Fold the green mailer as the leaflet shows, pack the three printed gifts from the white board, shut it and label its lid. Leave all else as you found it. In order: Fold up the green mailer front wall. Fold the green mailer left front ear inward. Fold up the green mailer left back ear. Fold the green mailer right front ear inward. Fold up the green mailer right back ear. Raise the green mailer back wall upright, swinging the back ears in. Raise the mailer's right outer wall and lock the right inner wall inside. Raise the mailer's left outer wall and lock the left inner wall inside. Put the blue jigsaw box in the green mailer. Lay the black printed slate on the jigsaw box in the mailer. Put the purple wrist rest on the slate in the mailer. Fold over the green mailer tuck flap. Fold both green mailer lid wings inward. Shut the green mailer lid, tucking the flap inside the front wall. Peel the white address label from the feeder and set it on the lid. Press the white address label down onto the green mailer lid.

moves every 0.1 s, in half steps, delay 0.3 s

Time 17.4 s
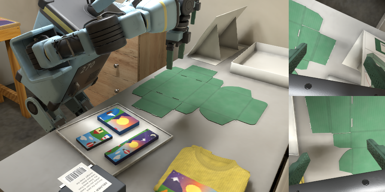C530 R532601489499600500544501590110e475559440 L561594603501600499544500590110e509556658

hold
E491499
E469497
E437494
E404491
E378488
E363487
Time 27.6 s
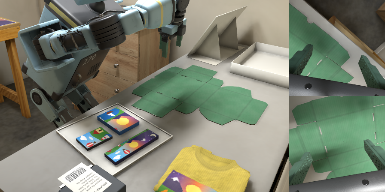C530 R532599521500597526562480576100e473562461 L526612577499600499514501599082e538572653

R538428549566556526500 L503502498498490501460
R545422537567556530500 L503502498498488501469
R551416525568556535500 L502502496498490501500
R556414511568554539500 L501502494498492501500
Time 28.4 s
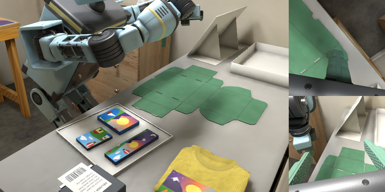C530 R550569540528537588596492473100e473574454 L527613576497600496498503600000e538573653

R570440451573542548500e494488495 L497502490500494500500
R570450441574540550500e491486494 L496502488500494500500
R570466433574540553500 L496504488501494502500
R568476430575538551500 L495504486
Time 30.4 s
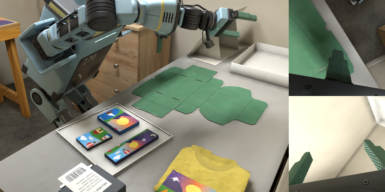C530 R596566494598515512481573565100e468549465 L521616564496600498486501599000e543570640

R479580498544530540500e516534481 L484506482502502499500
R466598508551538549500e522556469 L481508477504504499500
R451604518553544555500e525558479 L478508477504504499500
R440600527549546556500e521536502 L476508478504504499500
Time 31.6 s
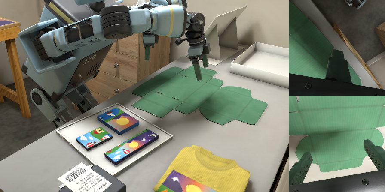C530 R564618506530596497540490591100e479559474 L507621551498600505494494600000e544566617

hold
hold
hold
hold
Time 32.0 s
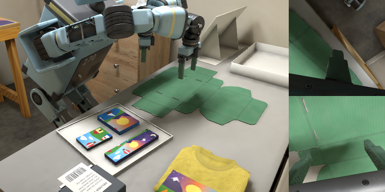C530 R549623513500600501558499581100e481559478 L502623549498600508495492600000e544565611

R500544497 L503540500
R499586496 L506582498
R501606494 L507598500
R502598496e513540498 L507592500
R499576498 L504570499
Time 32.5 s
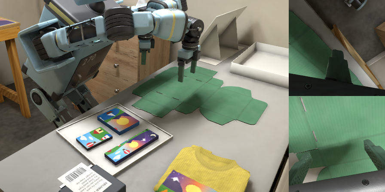C530 R549629513500600500558500581100e481561477 L503629549498600507495493600000e544567610

R498550501 L502546499
R500526500 L500524500e501506494
hold
R500522500503500500500
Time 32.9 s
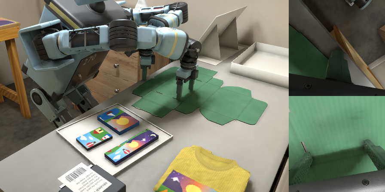C530 R549647512500600500558500581100e484570476 L504646548498600508495492600000e547579608

hold
L502512499
R500526500 L510510493
R500530500 L519506486
R500532500 L521506485500500500500
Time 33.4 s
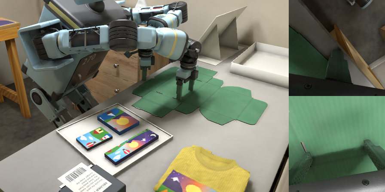C530 R549648512500600499558501581100e485571477 L504647548500600507495493600000e547578608

L514504489
L511496492
L510486493497500500500
L512478493492502499500
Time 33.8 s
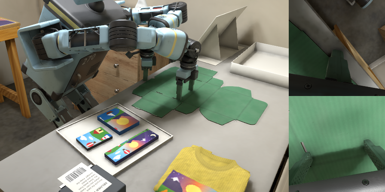C530 R549648512500600499558501581100e485571477 L506646547499600508495492600000e547579608

L514474492484506499500
L517470490471516501500
L522468489460526502500
L528468487453538500500
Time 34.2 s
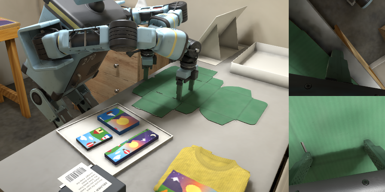C530 R549648512500600499558501581100e485571477 L506644547498600506496494600000e547578609

L533470483452548496500
L539472479456550488500e490516577
L542478476461546481500
L533488481477528485500
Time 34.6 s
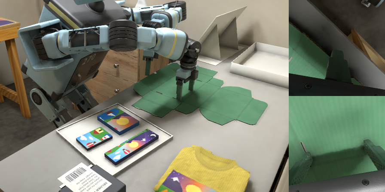C530 R549648512500600499558501581100e485571477 L508638546494598481516520597000e547581625

hold
hold
hold
L526500488494508492500
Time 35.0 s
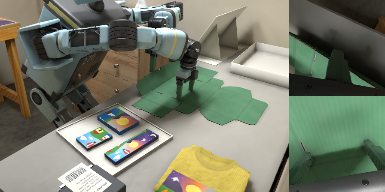C530 R549648512500600499558501581100e485571477 L514634543493591458547540579000e545584638

L543500481488514484500
L551502478487508485500
L547504480488498491500
L546502488492492499500
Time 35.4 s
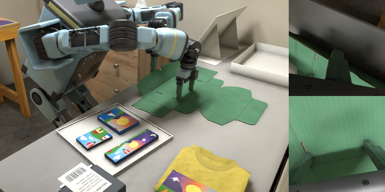C530 R549648512500600499558501581100e485571477 L516634542494590457551540576000e545584639

L549500499492492506500
L557502517496498511500
L567506533502504513500
L569508536512508513500
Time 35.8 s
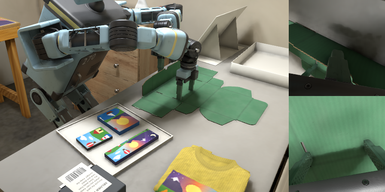C530 R549648512500600499558501581100e485571477 L524634539499587450554542572000e545587641

L565506531519510513500e500490497
L556506518522512513500
L545508507523510511500
L538512497518506507500
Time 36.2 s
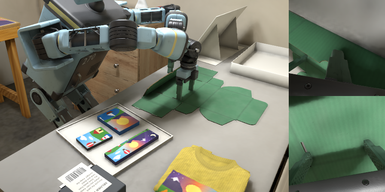C530 R549648512500600499558501581100e485571477 L536635545490587452552546572000e542590649

L534516492512504503500
L530520490
L526524488
L524528489
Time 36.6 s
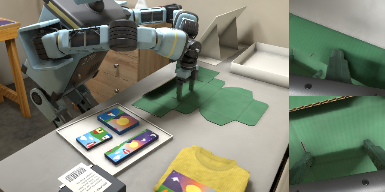C530 R549648512500600499559501580100e485571477 L545636547479592467554539575000e545588642

L524532489
L523534491
L521536492
L521536492
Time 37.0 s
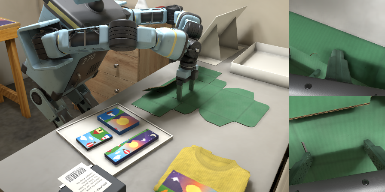C530 R549648512501600498559501581100e485571477 L547638546477592470554538575000e546589639

hold
hold
hold
hold
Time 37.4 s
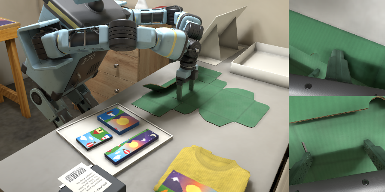C530 R549648512501600498559501581100e485571477 L548639546477592469554539574000e546590638

hold
hold
hold
hold
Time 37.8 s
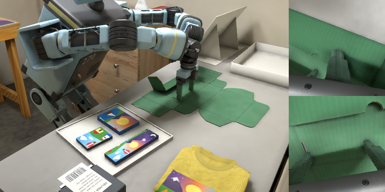C530 R549648512500600498559501581100e485571477 L548641545477592469554538575000e546590637

L499490508503498498500
L480466520506498495500
L458456534513500490500e493458520
L446460545519500486500
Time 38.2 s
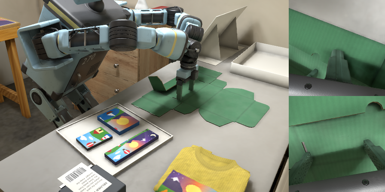C530 R549648512500600498559501581100e485571477 L548641545477592469554538575000e546590637

L454486559523500483500
L472516570524500482500
L490534577522500486500
L504540576519500489500
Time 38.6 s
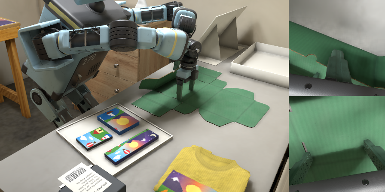C530 R549648512500600499559501581100e485571477 L540633552484596478556527578000e544583642

L516544575517500490500e482506543
L521542566514500492500
L516526538
L507510512
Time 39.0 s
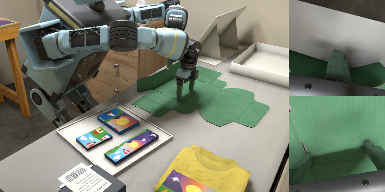C530 R549648512500600499559501581100e485571477 L536637567495600492558510581000e542583650

hold
hold
hold
L503502498
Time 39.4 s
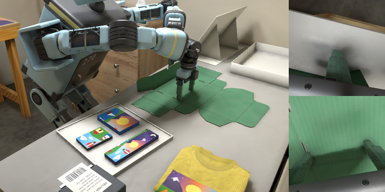C530 R549648512500600499559501581100e485571477 L539644578500600499558501582000e539584656

L506504495
hold
hold
hold
L551502512502508499500
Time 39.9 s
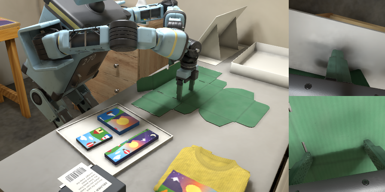C530 R549648512500600499559501581100e485571477 L540644578500600499558501582000e539584655

L600502521502514499500
L606502506500510500500
L590502481498504501500
L571502455490500500500e517496463
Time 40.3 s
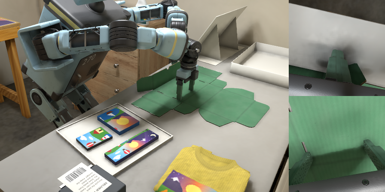C530 R549648512500600499559501581100e485571477 L547644580500600500561500579000e539584656

L551504438481500501500
L526502424473500515500
L504502418474500529500
L483502426496500528500
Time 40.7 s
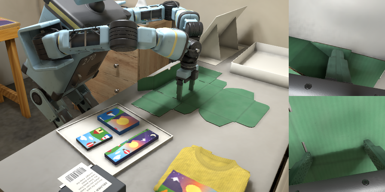C530 R549648512500600499559501581100e485571477 L564644574499600495563504577000e541585651

L465502439520502520500
L451502454530504507500e515478419
L446502470528504494500
L446502488521502487500
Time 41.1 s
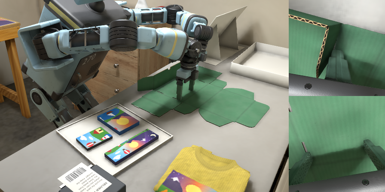C530 R549648512500600499559501581100e485571477 L563644558481597486561522576000e545588640

L453502500512500486500
L472502503506500491500
hold
hold
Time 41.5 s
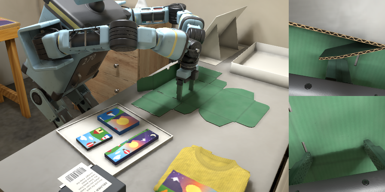C530 R549648512500600499559501581100e485571477 L551644553486599505563505577000e547584626

hold
hold
L534502495493500510500
L566502491484498519500
L576500496478498514500
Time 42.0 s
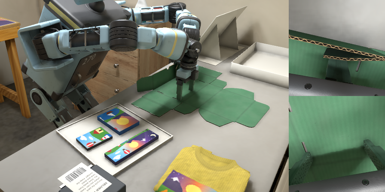C530 R549648512500600499559501581100e485571477 L549644553489599506563502577000e547583626

L576496499475498503500
L581486492480498493500e499498508
L588480488490498483500e500488490
L592484494501498482500e501484472
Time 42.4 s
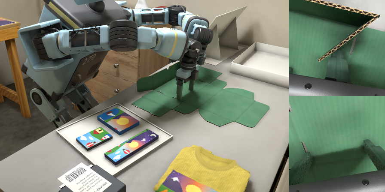C530 R549648512500600499559501581100e485571477 L561644552480598494562518577000e547586628

L593494508509500486500
L594494513512500489500
L592496517513500488500
L593496516513500488500
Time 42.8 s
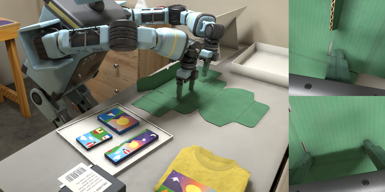C530 R549648512500600499559501581100e485571477 L580640552490599488563515576000e548585626

L587496513513500491500
L553500508510500493500
L520502503
hold
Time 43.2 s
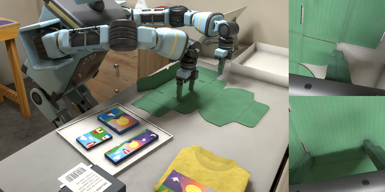C530 R549648512500600499559501581100e485571477 L600638555498600497563504577000e548584614

hold
L500524493
L496542491
L496546491
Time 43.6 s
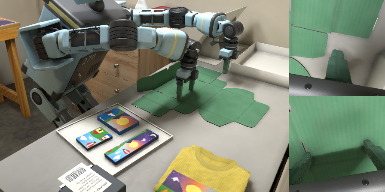C530 R549648512500600499559501581100e485571477 L604638556500600500564500577000e547585608

L500534493
L496522491
L493508488
L492506486e499494498
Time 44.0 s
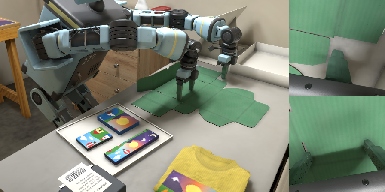C530 R549648512500600499559501581100e485571477 L603645555500600500563500577000e547588608

L493504488498500504500
L496494491492500509500
L496482491485502513500
L493468488479502518500
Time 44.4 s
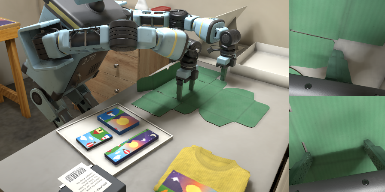C530 R549648512500600499559501581100e485571477 L602646553501600500563499578000e548588608

L490462483477500519500
L485460476485500513500
L481462471
L485478476
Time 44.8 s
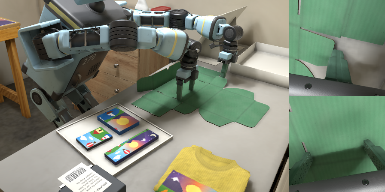C530 R549648512500600499559501581100e485571477 L601641553491599488563515577000e548588609

hold
hold
hold
hold
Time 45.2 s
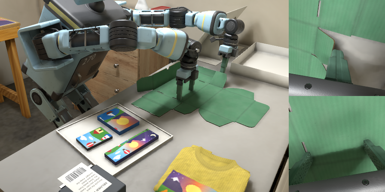C530 R549648512500600499559501581100e485571477 L598634549488598484562520576000e547585608

hold
hold
L487494479
L472486459
